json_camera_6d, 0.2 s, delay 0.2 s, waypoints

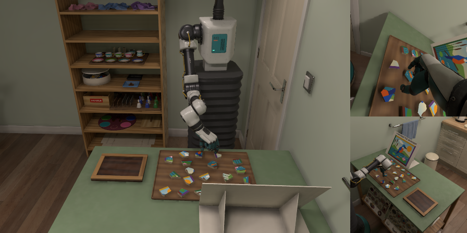R 175 174 1398, 3 88 47, 92 17 -36, 35, tips 15 12 124, 15 82 125, 6 44 74, -10 40 67, -21 39 59. Base. Camera 898, -1 -88 -48
{"arm": {"position": [0.175, 0.174, 1.398], "rotation": [0.397, -0.444, 0.803, 0.918, 0.167, -0.361], "gripper": 0.035, "thumb": [0.015, 0.012, 0.124], "index": [0.015, 0.082, 0.125], "middle": [0.006, 0.044, 0.074], "ring": [-0.010, 0.040, 0.067], "little": [-0.021, 0.039, 0.059]}, "base": [0.000, 0.000, 0.000]}

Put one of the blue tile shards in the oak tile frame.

{"arm": {"position": [0.175, 0.175, 1.398], "rotation": [0.396, -0.448, 0.802, 0.918, 0.168, -0.360], "gripper": 0.035, "thumb": [0.015, 0.012, 0.124], "index": [0.015, 0.081, 0.126], "middle": [0.006, 0.044, 0.074], "ring": [-0.010, 0.040, 0.067], "little": [-0.021, 0.039, 0.059]}, "base": [0.010, -0.034, 0.225]}
